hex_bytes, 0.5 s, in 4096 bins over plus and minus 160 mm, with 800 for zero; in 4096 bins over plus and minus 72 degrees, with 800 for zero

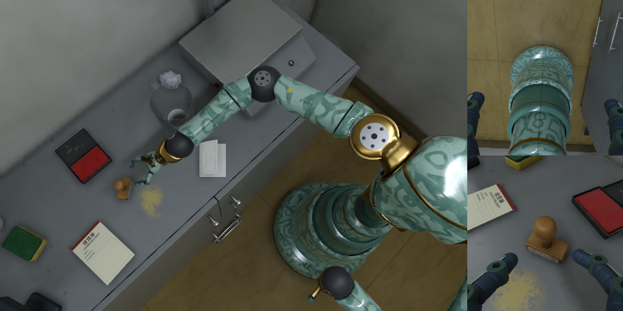R -259 908 235, -77 58 -28, -35 0 94, 39, tips 0 -25 96, 0 25 97. L 231 989 -32, 0 100 0, -69 0 72, 83, tips 0 50 96, 0 -49 97. Camera 1015, 0 95 30, 100 0 0

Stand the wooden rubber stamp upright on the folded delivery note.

7D17FB8BD7FB807804862800800800800800800800800800800800800000800800800800800800
